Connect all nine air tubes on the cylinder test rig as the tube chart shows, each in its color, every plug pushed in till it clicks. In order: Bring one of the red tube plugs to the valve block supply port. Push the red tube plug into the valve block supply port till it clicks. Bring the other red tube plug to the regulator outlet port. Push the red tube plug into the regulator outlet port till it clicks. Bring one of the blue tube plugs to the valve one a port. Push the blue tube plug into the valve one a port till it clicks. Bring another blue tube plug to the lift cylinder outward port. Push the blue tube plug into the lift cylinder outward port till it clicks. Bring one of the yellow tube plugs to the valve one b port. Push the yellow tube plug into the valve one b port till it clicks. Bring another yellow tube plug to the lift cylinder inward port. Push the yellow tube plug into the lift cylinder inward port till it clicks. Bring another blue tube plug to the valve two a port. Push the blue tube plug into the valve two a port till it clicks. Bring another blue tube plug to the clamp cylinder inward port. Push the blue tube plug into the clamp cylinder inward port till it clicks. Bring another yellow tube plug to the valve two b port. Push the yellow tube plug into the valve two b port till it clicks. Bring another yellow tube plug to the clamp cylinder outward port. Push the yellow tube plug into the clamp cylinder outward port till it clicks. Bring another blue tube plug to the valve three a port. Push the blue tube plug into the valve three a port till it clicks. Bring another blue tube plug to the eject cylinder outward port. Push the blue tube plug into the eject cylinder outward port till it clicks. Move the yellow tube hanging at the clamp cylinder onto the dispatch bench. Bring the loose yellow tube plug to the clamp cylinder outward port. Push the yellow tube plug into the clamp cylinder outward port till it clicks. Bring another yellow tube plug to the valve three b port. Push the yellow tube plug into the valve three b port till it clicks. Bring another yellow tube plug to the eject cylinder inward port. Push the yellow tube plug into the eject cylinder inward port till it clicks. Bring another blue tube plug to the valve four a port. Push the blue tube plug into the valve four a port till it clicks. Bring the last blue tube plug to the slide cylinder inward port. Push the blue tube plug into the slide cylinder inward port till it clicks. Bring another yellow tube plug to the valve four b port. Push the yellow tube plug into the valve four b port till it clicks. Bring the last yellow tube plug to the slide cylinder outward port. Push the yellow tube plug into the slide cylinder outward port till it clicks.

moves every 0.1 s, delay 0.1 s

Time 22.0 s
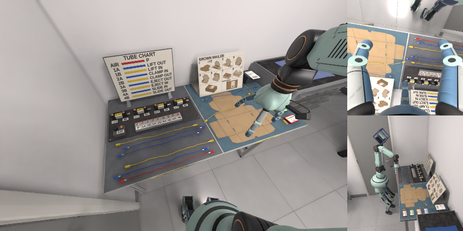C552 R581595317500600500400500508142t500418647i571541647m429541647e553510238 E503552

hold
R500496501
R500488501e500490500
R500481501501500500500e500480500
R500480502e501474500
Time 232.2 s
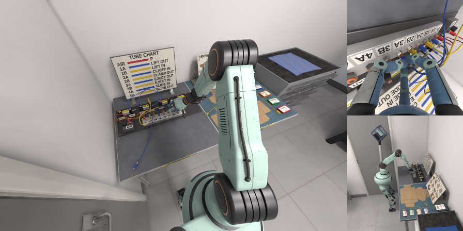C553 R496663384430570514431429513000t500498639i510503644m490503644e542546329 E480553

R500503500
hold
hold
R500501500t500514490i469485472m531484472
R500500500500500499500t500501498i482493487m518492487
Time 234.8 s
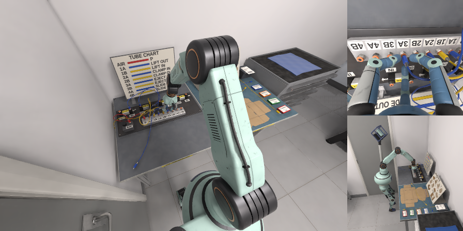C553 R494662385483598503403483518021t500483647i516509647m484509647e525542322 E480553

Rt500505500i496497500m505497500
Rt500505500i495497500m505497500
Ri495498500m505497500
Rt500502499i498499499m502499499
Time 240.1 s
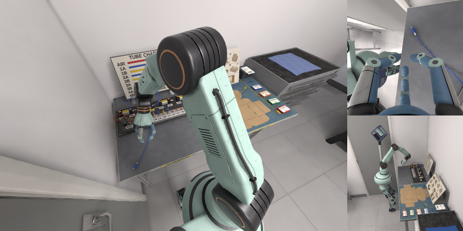C553 R464644315490579440513561578027t500479647i518511646m482511647e510533305 E480553

R490542471488524504500
R493540480491519504500
R496532488495511503500
R498524493498505502500
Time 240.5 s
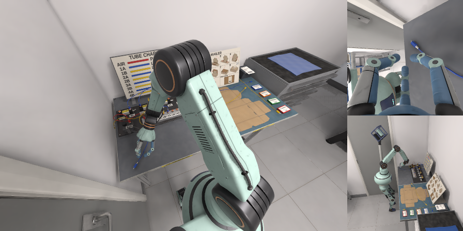C553 R459660303467568434531574560027t500479647i518511646m482511647e507541311 E480553

R500513497
R500505499500501500500
R500502500
hold
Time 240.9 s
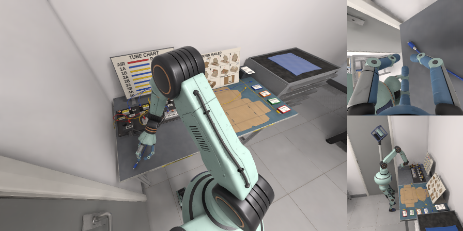C553 R458665302465567434532574559027t500479647i518511646m482511647e504545314 E480553

hold
hold
R493505496
R485510492
R481514488500499500500
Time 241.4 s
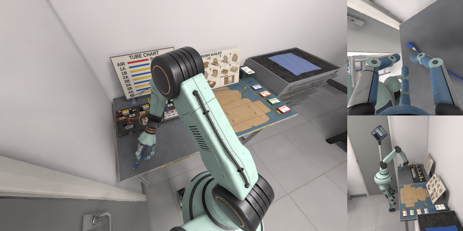C553 R457666302464567435532574559027t500479647i518511646m482511647e503546314 E480553

R481515487
R485514489
R491512492
R496510496
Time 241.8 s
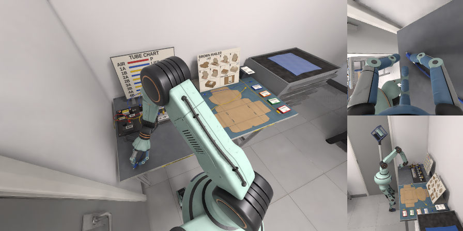C553 R450672297465567434532575559027t500479647i518511646m482511647e497551314 E480553

R499508499
R500506500
R500505500
hold
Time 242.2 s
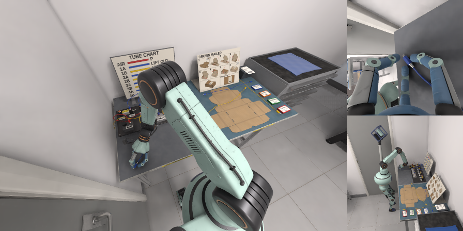C553 R449676296465567434532575559027t500479647i518511646m482511647e495554314 E480553

Ri501501501
R500502499500499500500i501502501m500502501
Rm500503501
hold
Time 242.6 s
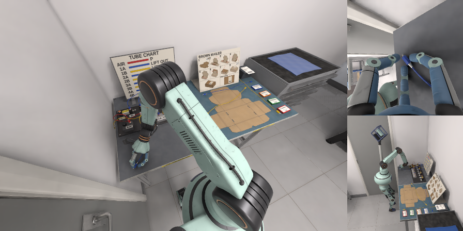C553 R449676296465567434531574559025t500479647i518509646m482508646e494555314 E480553

Rt500507499i496500501m505500500
Rt500505499i497500500m504500499
R500502500t500514494i483492492m518492491
Rt500523486i470485478m530484478
R500500500t500528480i465481469m534481469
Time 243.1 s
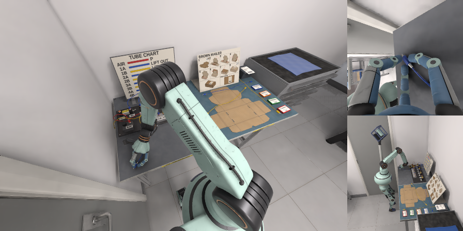C553 R449676296465567434531574559012t500486645i513506645m488506644e494555315 E480553

Rt500519486i468485472m532485472
hold
Rt500517488
hold
